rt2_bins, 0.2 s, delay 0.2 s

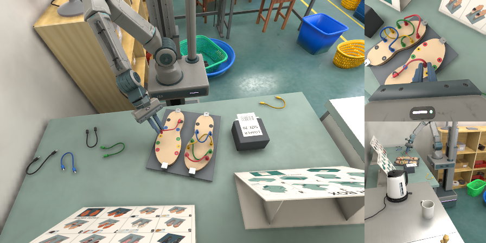R 484 -46 902, 46 36 -81, 60 -80 -1, 10. Camera 884 64 1516, -57 -2 -82, 8 99 -8

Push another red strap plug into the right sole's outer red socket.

0 139 121 123 131 125 133 255
